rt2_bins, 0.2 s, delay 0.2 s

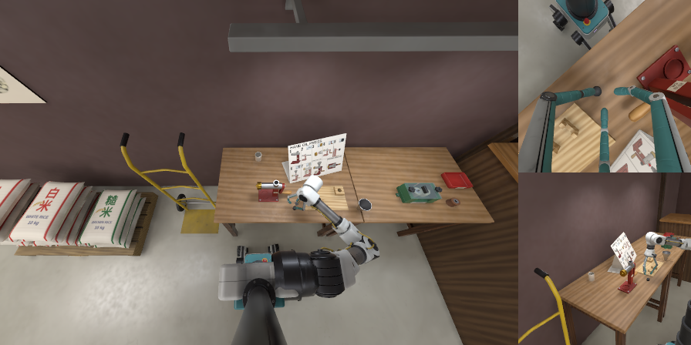R 403 -255 79, 0 14 -99, 96 29 4, 43, tips 0 -28 199, 25 14 199, -25 14 200. Base. Camera 43 -12 1165, 48 -2 -87, -4 -100 0

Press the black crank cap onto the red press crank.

0 127 128 127 126 129 127 192 128 128 128 128 128 128 128 128 128 128 128 128
